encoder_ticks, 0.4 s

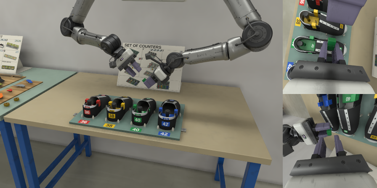R joints -10 40 -55 127 39 -49 52, 159 -50 221, -1 70 -71, 0 -71 -70, 27. L joints 32 37 -108 116 7 -29 19, 160 14 169, 0 -71 -70, -100 0 0, 17. Torso joints 611. Base. Camera 1134 217 538, -89 -22 -39, -24 97 2
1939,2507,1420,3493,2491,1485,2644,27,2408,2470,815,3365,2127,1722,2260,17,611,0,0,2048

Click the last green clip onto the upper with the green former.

1941,2477,1410,3463,2474,1489,2637,27,2406,2471,815,3364,2125,1722,2259,0,611,0,0,2048
